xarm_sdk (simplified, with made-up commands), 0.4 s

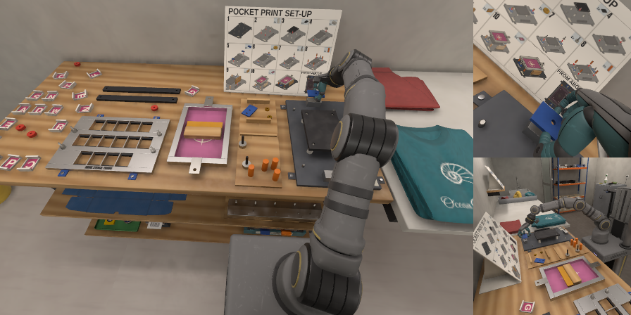R 667 -103 55, 0 12 -99, 100 -3 0, 19, tips 14 18 90, 14 60 91, 5 38 53. Base. Head 3 54. Camera 13 162 543, 58 3 -81, 5 -100 0
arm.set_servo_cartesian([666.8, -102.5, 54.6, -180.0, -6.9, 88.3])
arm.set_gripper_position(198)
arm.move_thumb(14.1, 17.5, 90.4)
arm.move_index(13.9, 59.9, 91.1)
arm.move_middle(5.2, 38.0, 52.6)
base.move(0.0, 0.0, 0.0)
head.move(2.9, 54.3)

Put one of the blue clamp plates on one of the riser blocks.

arm.set_servo_cartesian([668.0, -103.3, 52.3, -180.2, -7.1, 88.7])
arm.set_gripper_position(38)
arm.move_thumb(15.2, 30.8, 86.1)
arm.move_index(16.0, 45.8, 85.6)
arm.move_middle(5.2, 38.0, 52.5)
base.move(0.1, 0.0, 0.0)
